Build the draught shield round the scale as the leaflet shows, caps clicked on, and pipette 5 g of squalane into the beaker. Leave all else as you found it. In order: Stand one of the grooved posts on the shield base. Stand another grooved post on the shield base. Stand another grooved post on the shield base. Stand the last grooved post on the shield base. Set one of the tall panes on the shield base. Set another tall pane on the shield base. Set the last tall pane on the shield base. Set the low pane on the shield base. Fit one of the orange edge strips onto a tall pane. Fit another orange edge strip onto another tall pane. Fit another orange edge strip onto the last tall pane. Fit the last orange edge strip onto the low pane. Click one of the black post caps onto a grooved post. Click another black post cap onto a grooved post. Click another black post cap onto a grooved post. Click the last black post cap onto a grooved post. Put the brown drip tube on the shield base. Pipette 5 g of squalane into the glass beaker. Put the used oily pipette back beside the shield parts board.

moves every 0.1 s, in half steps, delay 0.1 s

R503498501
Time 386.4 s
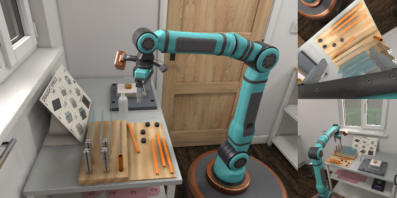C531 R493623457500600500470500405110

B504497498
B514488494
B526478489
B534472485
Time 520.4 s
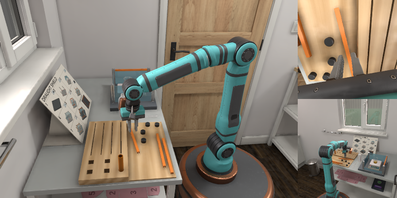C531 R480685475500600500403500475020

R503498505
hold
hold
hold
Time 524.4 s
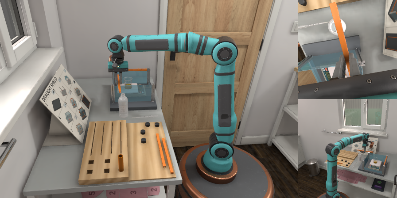C531 R455654552500600500401500486011

R462498622500506500500
R461498622500506500500
R462500620502506500500
R465504613502504500500
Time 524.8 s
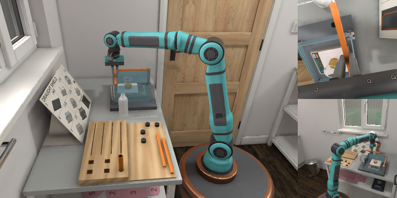C531 R448654575500600499401500489011

R471512600502504500500
R481522566
R491526533
R497516508
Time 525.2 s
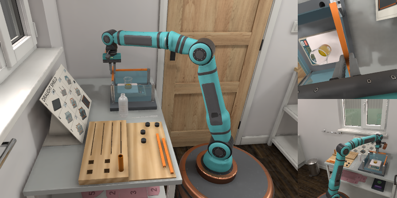C531 R444658589501600500400501491011

R500506500
hold
hold
hold
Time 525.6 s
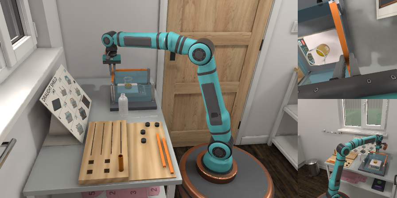C531 R443659589500600500400500491011

hold
hold
hold
hold
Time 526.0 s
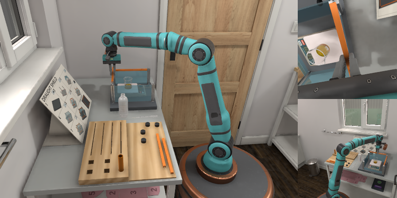C531 R443659589500600500400500491011

R502498498
hold
hold
hold
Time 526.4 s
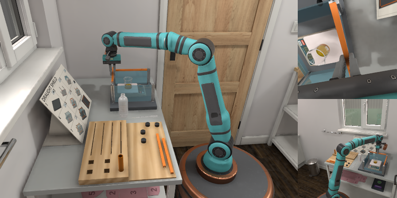C531 R444659589500600500400500491011

R502498498
R502502498
R502506498
R502510498
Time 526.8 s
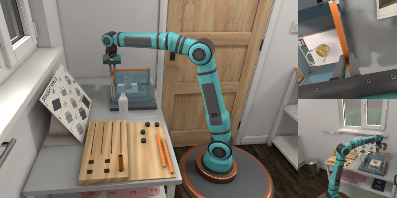C531 R444660589500600500400500491011

R502510498
R500510498
R500508498
R500508500
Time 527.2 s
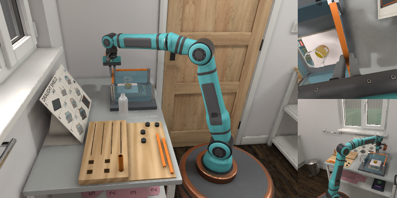C531 R444662589500600500400501491011

R502508500
R502508500
R502510498
R502510498
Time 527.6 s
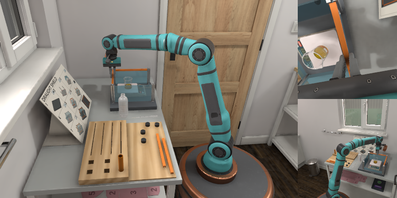C531 R443664589500600500400500491011

hold
R502502498
hold
hold
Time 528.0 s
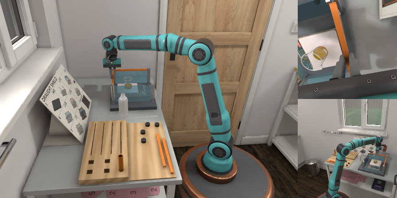C531 R444665589500600500400500491011

R502500500500500500510
R502498500500500500509
hold
hold
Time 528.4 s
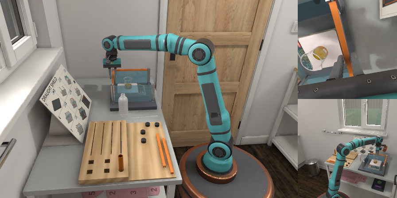C531 R444665589500600500400500491020

hold
hold
hold
hold
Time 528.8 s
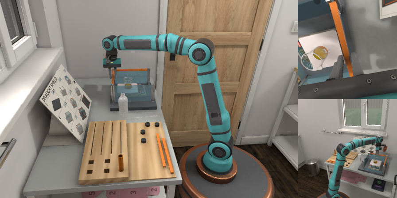C531 R444665589500600500400500491020

R502480496
R505462490
R519452464
R536454435
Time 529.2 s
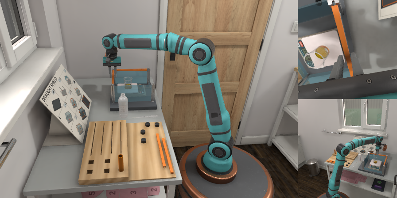C531 R444661588501600500400501491020

R553464406
R560476393
R563488387
R563494385
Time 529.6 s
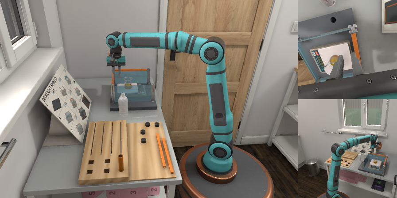C531 R455656569500600500400500491020

R563498385
R563500385
R563502385
R563502385
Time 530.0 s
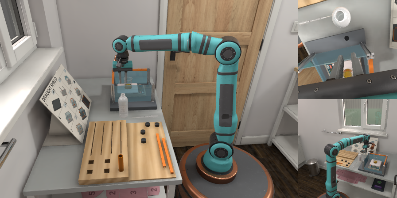C531 R465656550500600500400500491020

R563502387
R563502387
R562504391
R558508397
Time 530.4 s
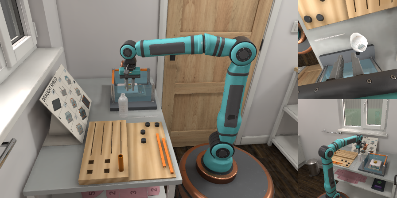C531 R476657529500600501400500491020

R553512406
R546516416
R541518427
R538520433
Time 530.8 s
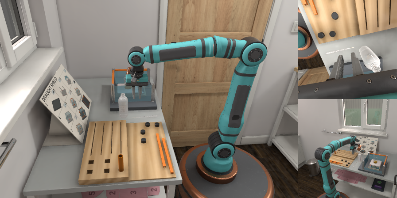C531 R485660512500600501400500491020

R536522437
R536522437
R536520437
R536520437
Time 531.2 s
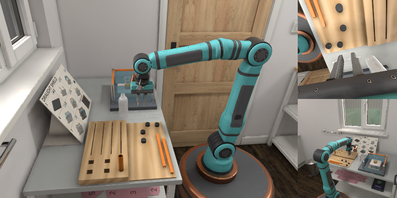C531 R492664500500600500400500491020

R536520437
R536522437
R536522437
R536522437
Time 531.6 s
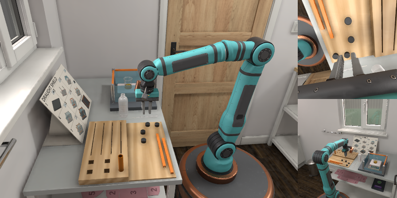C531 R498668488500600500400500491020

R536520437
R536520439
R536520439
R536522437
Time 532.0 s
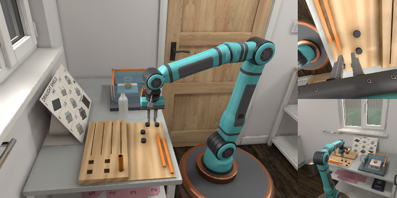C531 R504673477500600500400500491020

R536522437
R536522437
R536520437
R536522437
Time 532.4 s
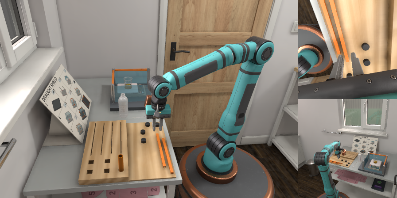C531 R511678463500600500400500491020

R536522437
R536522437
R536520439
R536520441
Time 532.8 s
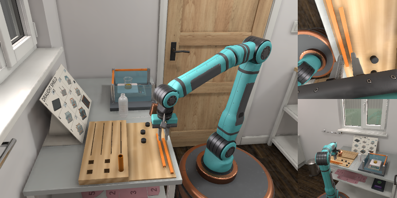C531 R517681453500600500400500491020

R528516454
R521510468
hold
hold
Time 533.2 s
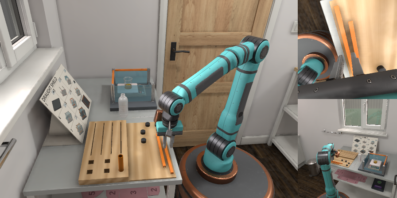C531 R521685445500600500400500491020

hold
R502498500
hold
R502500500
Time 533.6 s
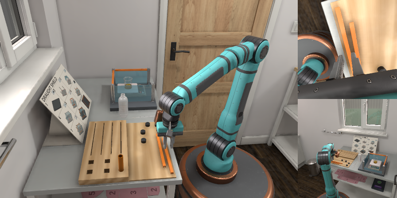C531 R522685445500600500400500491020

R502508498
R503522494
R503540494
R502550496
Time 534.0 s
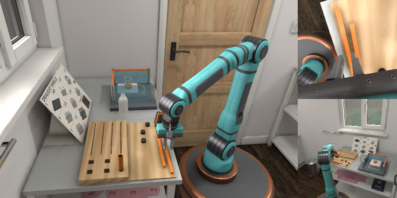C531 R522687444500600500400500491020

R500546498
R502532498
R502516500
hold
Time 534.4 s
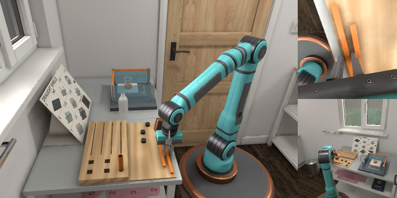C531 R522696443501600500400501491020

hold
R502498500500500502480
hold
hold
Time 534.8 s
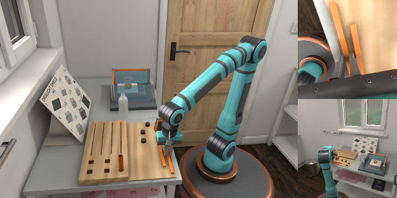C531 R522696443500600500400500491011

hold
hold
hold
hold
